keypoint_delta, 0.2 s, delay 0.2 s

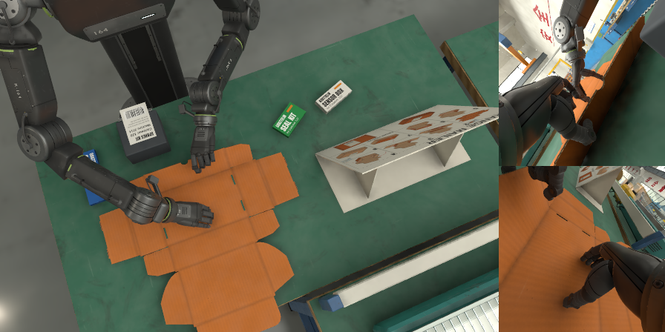R -151 1114 214, 1 100 -1, 100 -1 1, 72, tips 12 -4 104, 18 81 105, 3 81 104, -10 81 102, -24 82 89. L -125 1074 344, 12 84 -54, 21 51 84, 29, tips 13 -11 90, 13 -68 92, 5 -37 63, -8 -34 56, -18 -33 50. Base. Camera 1927, 0 95 30, 100 0 0

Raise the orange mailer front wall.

R499518499512498503481501503t502507501i500500500m500501503r500500500 L535476435495511525499507506t499507504i499494505m500500500r500500500l500500500 B500500500
